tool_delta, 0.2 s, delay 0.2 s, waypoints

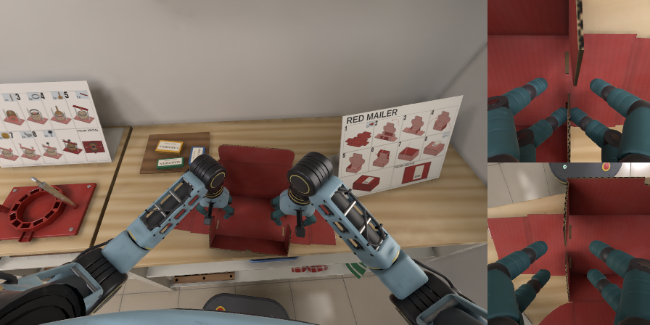R 130 573 229, 0 100 0, -99 0 10, 44, tips 19 -30 131, 19 30 131, -19 30 131, -19 -30 131. L -84 646 283, 0 100 0, -99 0 11, 45, tips 18 30 131, 19 -31 131, -19 -6 129, -19 7 129. Base. Head 6 54. Camera 689, 0 81 59, 100 0 0

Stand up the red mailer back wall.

R499500556500500500501t500500500i500500500m500501500r500499500 L499500502501500500499t500500500i500500500m500514493r500486493 B500500500 E499499
